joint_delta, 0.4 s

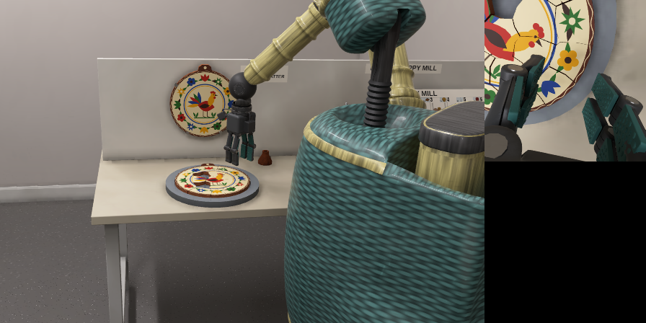R joints 152 27 9 117 -42 -44 33, 647 -310 90, 0 0 -100, -10 -100 0, 54. Torso joints 487. Base. Camera -399 946 711, 59 -72 -36, -76 -65 4

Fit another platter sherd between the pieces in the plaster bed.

R497504502500493499505500 T516 B500500500
